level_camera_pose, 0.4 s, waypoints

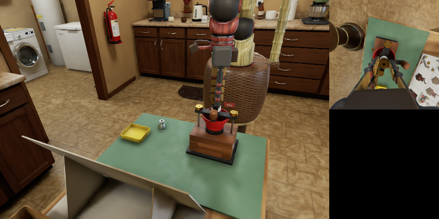R 158 333 624, 0 100 0, -16 0 -99, 30. Camera 1399, -3 51 86, 100 5 0
R539583406500600500484500401030

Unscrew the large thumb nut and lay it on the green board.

R540583406500600501556501417024
